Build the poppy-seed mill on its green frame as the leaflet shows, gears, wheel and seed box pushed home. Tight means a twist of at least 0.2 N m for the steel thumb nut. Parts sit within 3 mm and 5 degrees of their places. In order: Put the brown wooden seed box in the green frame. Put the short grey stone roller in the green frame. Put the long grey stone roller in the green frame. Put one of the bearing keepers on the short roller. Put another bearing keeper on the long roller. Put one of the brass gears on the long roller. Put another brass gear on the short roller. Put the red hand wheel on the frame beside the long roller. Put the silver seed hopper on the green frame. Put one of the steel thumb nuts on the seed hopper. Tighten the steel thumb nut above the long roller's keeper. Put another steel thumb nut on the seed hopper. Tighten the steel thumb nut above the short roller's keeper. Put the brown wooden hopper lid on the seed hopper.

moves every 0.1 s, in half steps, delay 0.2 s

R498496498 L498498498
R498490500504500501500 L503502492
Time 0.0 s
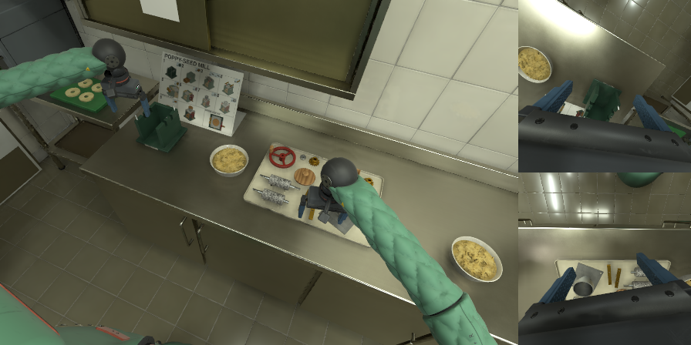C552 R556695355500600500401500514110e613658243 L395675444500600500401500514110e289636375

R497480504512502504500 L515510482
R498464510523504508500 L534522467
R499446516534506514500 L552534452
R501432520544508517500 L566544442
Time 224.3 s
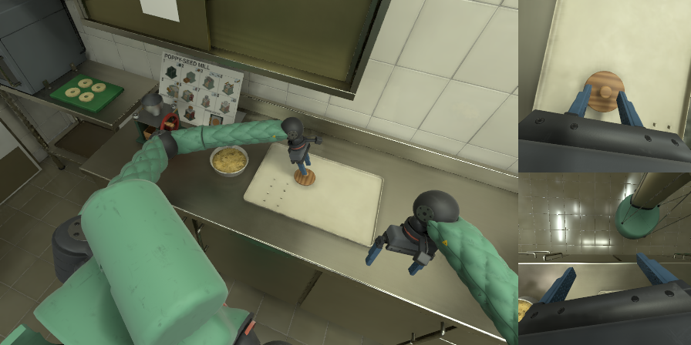C552 R597688316485596475402489515110e645652211 L562739437540590484462500408047e415708436

L499528496
L498516498500500500460
L498508498500500500460
L498504498500500500460
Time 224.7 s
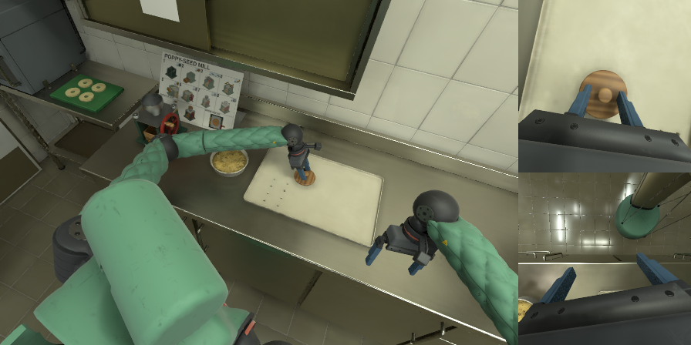C552 R597688316485596475402489515110e645652211 L563745436540590484462500408047e415711435

hold
L496498499
hold
hold
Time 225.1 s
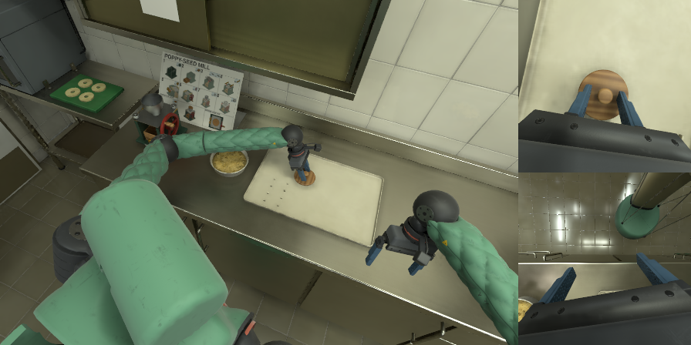C552 R597688316485596475402489515110e645652211 L563746436540590484462500408047e415711435

L498496500500500500475
hold
hold
L496488499
L494476499
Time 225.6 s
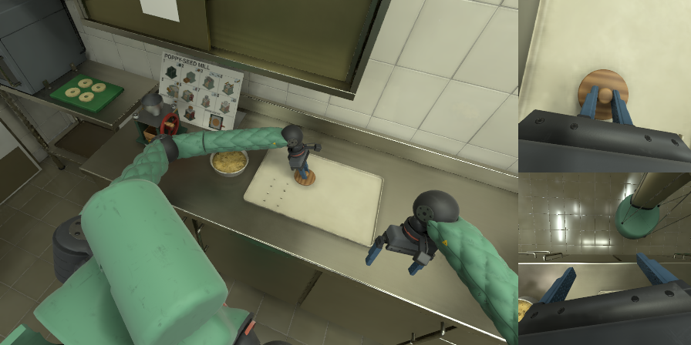C552 R597688316485596475402489515110e645652211 L563746436540590483462500408024e415711435

L485456504500496500500
L470440509500492502500
L440434519499486504500
L413440526499478506500e438466510
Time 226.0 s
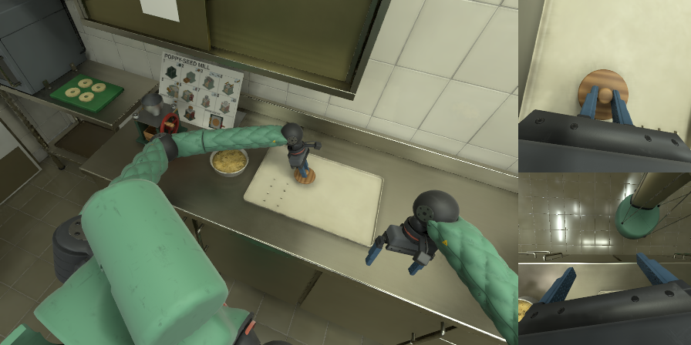C552 R597688316485596475402489515110e645652211 L562742436540590484463500407024e414710436

L389448537499472506500e414466506
L378452539499468506500e405468501
L372456542499466508500
L376460541499468508500
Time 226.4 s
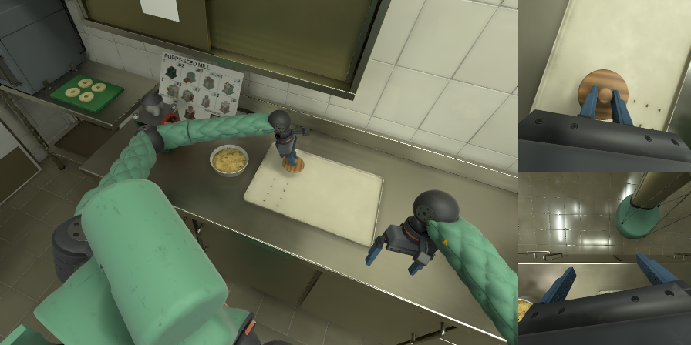C552 R597688316485596475402489515110e645652211 L541729443538592491481499402024e393700438

L374460542501466506500
L372458542501466506500
L372458542499466504500
L370458542499466504500
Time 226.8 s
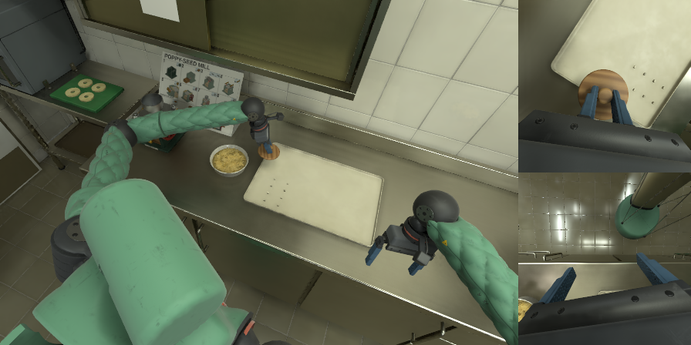C552 R597688316485596475402489515110e645652211 L515720453535594501506499400024e370693435

L370458542501466504500
L372458542502466502500
L372458542502466502500e409460459
L372460542502466502500e412458455
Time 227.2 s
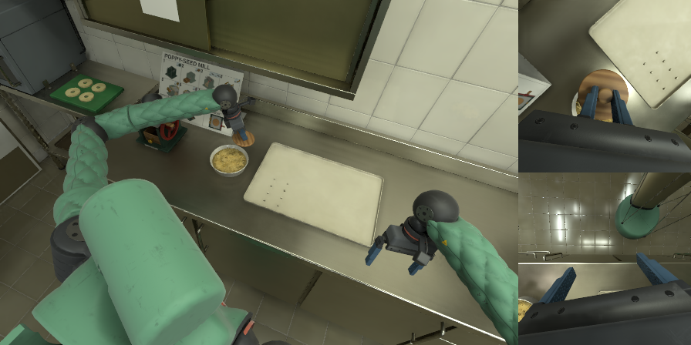C552 R597688316485596475402489515110e645652211 L488712462531594509530499405024e348686427

L372458542502464500500
L376458541502466498500
L374458540504466499500
L372458540504466499500
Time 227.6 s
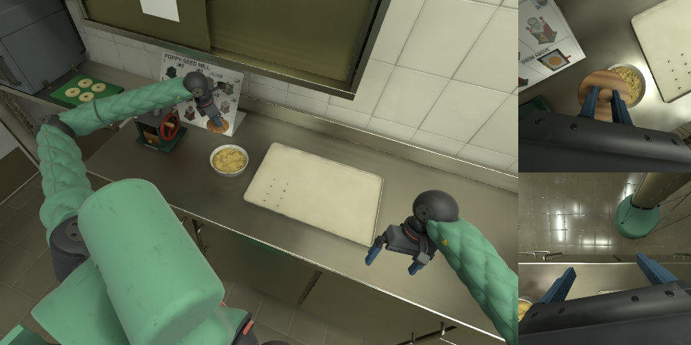C552 R597688316485596475402489515110e645652211 L461703471528594518554501416024e328676416

L374456540504466499500
L374456540505466497500
L376458539505466497500
L376460541505466497500
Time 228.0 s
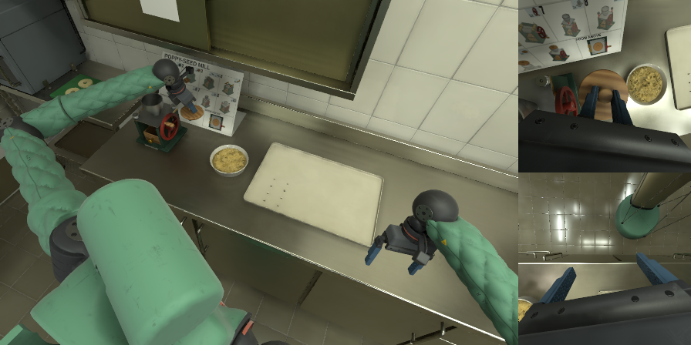C552 R596688316485596475402489515110e645652211 L434695481523593528573502432024e312668402

L384466538507470495500
L391474533507472495500
L413488526505476497500
L432500519503482496500
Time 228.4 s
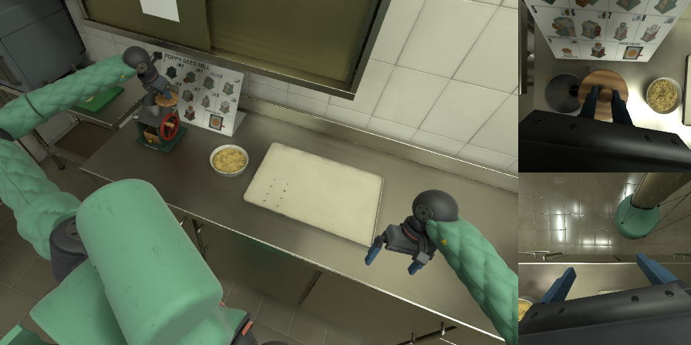C552 R596688316485596475402489515110e645652211 L408688490519591536587501451024e301660389

L460512512502488498500
L477516504
L492512501502498500500
L496506497
